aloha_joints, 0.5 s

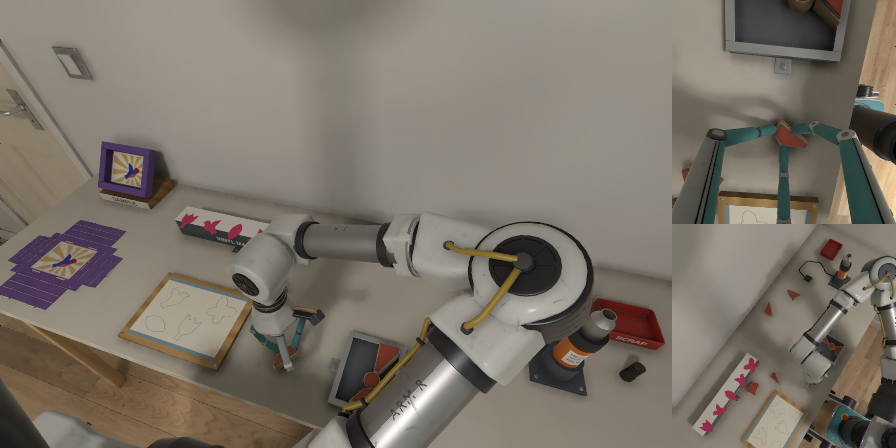R joints -32 142 58 130 -67 68 106, 390 -86 22, 0 0 -100, -89 46 0, 28, tips 0 -20 199, 17 10 199, -19 10 199. Torso joints 153. Base. Camera 123 -298 721, 67 22 -71, 27 -96 -4
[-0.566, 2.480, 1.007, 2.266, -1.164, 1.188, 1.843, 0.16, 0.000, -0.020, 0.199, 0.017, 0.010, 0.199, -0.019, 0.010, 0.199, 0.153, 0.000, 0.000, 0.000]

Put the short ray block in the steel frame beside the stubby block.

[-0.528, 2.453, 1.026, 2.255, -1.115, 1.232, 1.797, 0.08, 0.000, -0.015, 0.198, 0.010, 0.007, 0.197, -0.012, 0.007, 0.197, 0.153, 0.000, 0.000, 0.000]
